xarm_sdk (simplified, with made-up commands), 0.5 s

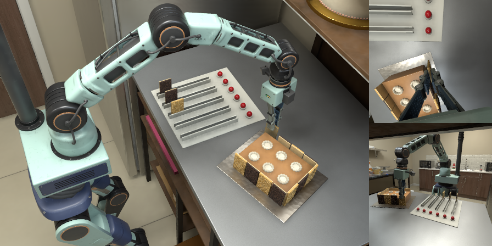R 642 -149 96, 2 -7 -100, 96 27 0, 7. Base. Camera 6 -821 1140, 27 58 -77, 91 -42 1
arm.set_servo_cartesian([641.7, -148.6, 96.4, 179.9, 4.5, 105.4])
arm.set_gripper_position(42)
base.move(0.0, 0.0, 0.0)

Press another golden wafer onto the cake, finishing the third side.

arm.set_servo_cartesian([644.1, -163.3, 92.7, 179.9, 5.2, 108.9])
arm.set_gripper_position(49)
base.move(0.0, -0.1, 0.0)
